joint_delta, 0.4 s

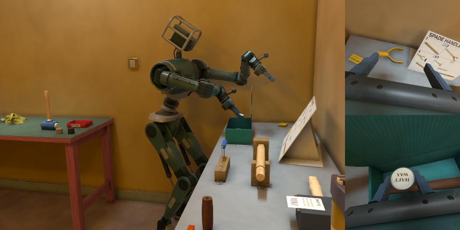R joints 79 11 -101 115 31 -84 -86, 419 68 134, 65 22 -73, 31 -95 -1, 54. L joints 75 30 -52 103 36 -100 -117, 595 167 348, 74 10 -67, 21 -97 9, 110. Torso joints 356. Base. Camera 1123 -1811 533, -53 83 -19, 85 53 -3

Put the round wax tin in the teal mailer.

R493497494487493510499490 L500500500500500500500500 B500500500
